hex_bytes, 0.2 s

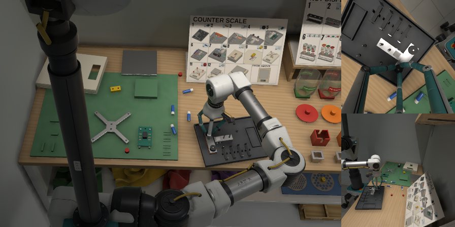R 217 1344 886, 1 100 0, -96 1 -29, 17, tips 0 -14 198, 16 3 199, -10 11 198. Base. Camera 2161, 4 81 59, 100 -5 0

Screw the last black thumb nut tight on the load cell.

8018007FB7FD800815BA08008008007F98137FA7F97F37F9800800800
